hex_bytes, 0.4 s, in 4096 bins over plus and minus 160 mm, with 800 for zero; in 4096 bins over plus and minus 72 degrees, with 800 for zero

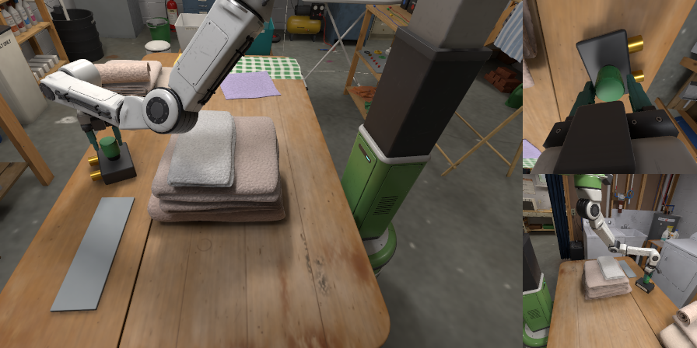R -467 583 723, 0 100 -1, -91 -1 -42, 60. Base. Camera 693, 4 69 72, 100 -5 0

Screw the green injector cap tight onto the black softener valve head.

7FF8058038078044785D6800800800
